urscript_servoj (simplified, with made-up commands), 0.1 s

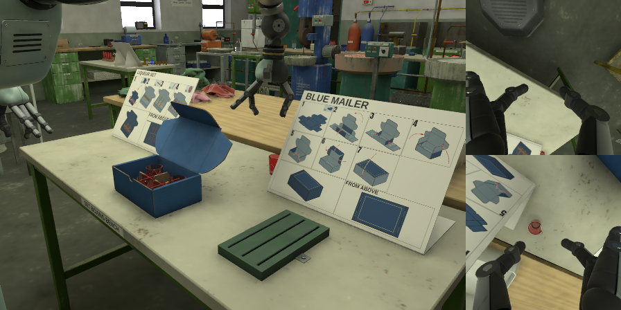R joints 106 49 -122 74 -73 18 19, 590 -427 985, 0 4 -100, -9 99 4, 60, tips 0 -40 145, 23 102 130, 0 38 147, -23 101 131. L joints 99 61 -118 130 -71 -9 64, 380 282 924, 1 -1 -100, 3 100 0, 51, tips 0 36 144, 23 -101 131, 0 -33 146, -23 -99 132. Torso joints 795. Base. Camera -444 -615 1220, 91 26 -33, 28 -96 -1
right: servoj([1.8568, 0.8605, -2.1375, 1.3002, -1.2670, 0.3080, 0.3365])
right: rq_move(134)
right: set_thumb([0.000, -0.040, 0.145])
right: set_index([0.023, 0.102, 0.130])
right: set_middle([0.000, 0.038, 0.147])
right: set_ring([-0.023, 0.101, 0.131])
left: servoj([1.7318, 1.0623, -2.0539, 2.2627, -1.2461, -0.1595, 1.1208])
left: rq_move(152)
left: set_thumb([0.000, 0.036, 0.144])
left: set_index([0.023, -0.101, 0.131])
left: set_middle([0.000, -0.033, 0.146])
left: set_ring([-0.023, -0.099, 0.132])
set_torso([0.795])
set_base([0.000, 0.000, 0.0000])

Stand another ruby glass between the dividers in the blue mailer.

right: servoj([1.7289, 0.7934, -2.1516, 1.1239, -1.1719, 0.3337, 0.2599])
right: rq_move(133)
right: set_index([0.023, 0.103, 0.129])
right: set_ring([-0.023, 0.103, 0.129])
left: servoj([1.7325, 1.0640, -2.0540, 2.2661, -1.2467, -0.1604, 1.1224])
left: rq_move(151)
left: set_index([0.023, -0.103, 0.129])
left: set_ring([-0.023, -0.102, 0.129])
set_base([0.000, 0.000, 0.0003])
